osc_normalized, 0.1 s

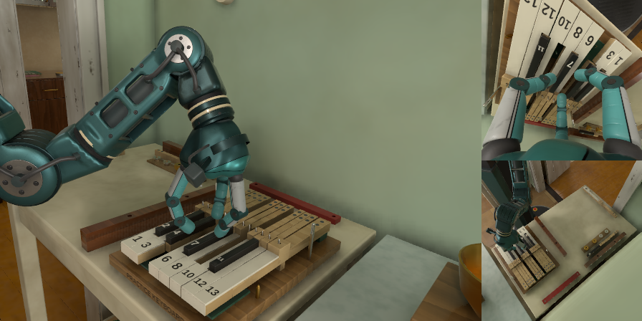R 164 -462 86, 7 4 -100, 62 78 8, 39, tips 0 -19 152, 28 16 152, -28 16 152. Base. Camera -321 -524 358, 94 5 -33, 7 -100 6

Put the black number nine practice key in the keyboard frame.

[0.111, -0.020, 0.068, 0.002, 0.040, -0.022, 0.49, 0.000, 0.019, -0.005, 0.003, 0.003, -0.006, 0.000, 0.000, -0.006, 0.000, 0.000, 0.000]
